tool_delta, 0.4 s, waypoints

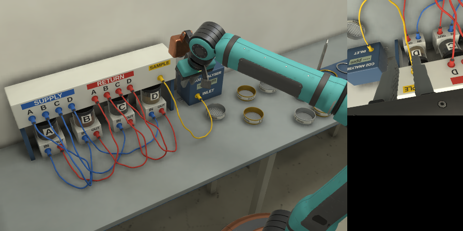R 51 744 993, -20 90 37, -88 0 -48, 20. Camera 1056, 0 67 74, 100 -1 0

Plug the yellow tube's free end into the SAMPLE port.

R494501499500500500500
